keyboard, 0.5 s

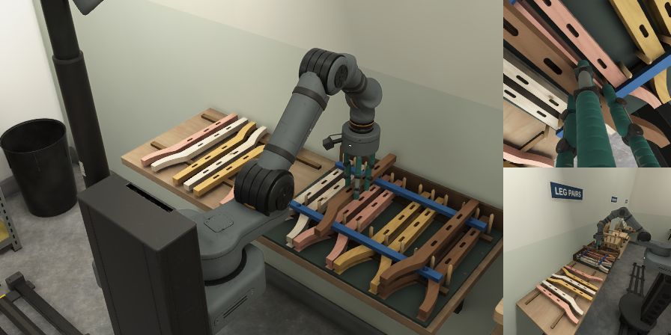R 245 1033 1355, -1 100 0, 75 0 -66, 43. Base. Camera 1159, -3 57 82, 100 5 0

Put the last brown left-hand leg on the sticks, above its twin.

> d99 s91 x12
